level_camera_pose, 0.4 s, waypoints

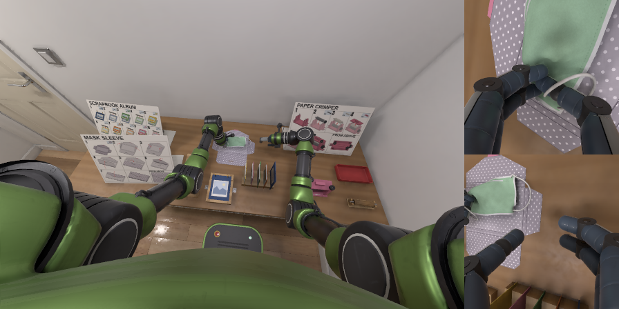R 194 742 507, -33 85 41, 94 34 5, 38, tips 0 -28 145, 12 26 146, -12 27 147. L -46 839 585, 19 87 46, 13 44 -89, 0, tips 0 2 142, 12 -2 144, -12 -5 145. Base. Head 6 60. Camera 861, 0 87 50, 100 0 0
R549685377467585541594534505038t500500500i500500500m500500500 L489710396519587546513544411000t500500500i500500500m500500500 B500500500 E500500

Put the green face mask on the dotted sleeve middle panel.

Ri500501500 L489710392522587545497546411000t500485491i500510495m500514494
